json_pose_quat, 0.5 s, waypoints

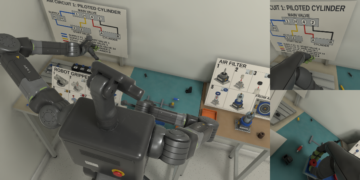R 343 -38 84, 1 1 -100, 100 -7 0, 18, tips 14 29 124, 24 61 126, 7 62 125, -10 42 56, -22 41 51. L 531 303 270, 29 -51 -81, -86 -50 0, 96, tips 15 12 123, 21 -106 124, 4 -106 125, -13 -107 122, -28 -104 102. Base. Camera -355 -198 1159, 61 19 -77, 30 -95 0
{"right": {"position": [0.343, -0.038, 0.084], "rotation": [0.003, -0.730, -0.683, -0.007], "gripper": 0.018, "thumb": [0.014, 0.029, 0.124], "index": [0.024, 0.061, 0.126], "middle": [0.007, 0.062, 0.125], "ring": [-0.010, 0.042, 0.056], "little": [-0.022, 0.041, 0.051]}, "left": {"position": [0.531, 0.303, 0.270], "rotation": [0.154, 0.825, -0.474, 0.267], "gripper": 0.096, "thumb": [0.015, 0.012, 0.123], "index": [0.021, -0.106, 0.124], "middle": [0.004, -0.106, 0.125], "ring": [-0.013, -0.107, 0.122], "little": [-0.028, -0.104, 0.102]}, "base": [0.000, 0.000, 0.000]}

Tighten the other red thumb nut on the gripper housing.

{"right": {"position": [0.343, -0.039, 0.084], "rotation": [0.001, -0.794, -0.607, -0.001], "gripper": 0.003, "thumb": [0.015, 0.039, 0.122], "index": [0.023, 0.055, 0.124], "middle": [0.007, 0.058, 0.124], "ring": [-0.011, 0.042, 0.056], "little": [-0.021, 0.041, 0.052]}, "left": {"position": [0.532, 0.303, 0.270], "rotation": [0.154, 0.825, -0.475, 0.267]}}
